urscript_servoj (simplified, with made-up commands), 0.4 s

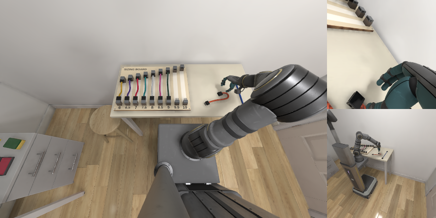R joints 63 15 16 118 48 42 -100, 391 -218 863, 0 0 -100, 96 29 0, 36, tips 12 15 105, 18 63 106, 3 64 105. Torso joints 466. Base. Head 0 66. Camera -1 158 1415, 41 0 -91, 0 -100 0
servoj([1.1025, 0.2558, 0.2797, 2.0563, 0.8295, 0.7246, -1.7408])
rq_move(142)
set_thumb([0.012, 0.015, 0.105])
set_index([0.018, 0.063, 0.106])
set_middle([0.003, 0.064, 0.105])
set_torso([0.466])
set_base([0.000, 0.000, 0.0000])
set_head([-0.0014, 1.1489])

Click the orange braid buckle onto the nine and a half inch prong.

servoj([1.1088, 0.2588, 0.2699, 2.0513, 0.8335, 0.7162, -1.7317])
rq_move(140)
set_thumb([0.012, 0.014, 0.104])
set_index([0.018, 0.064, 0.106])
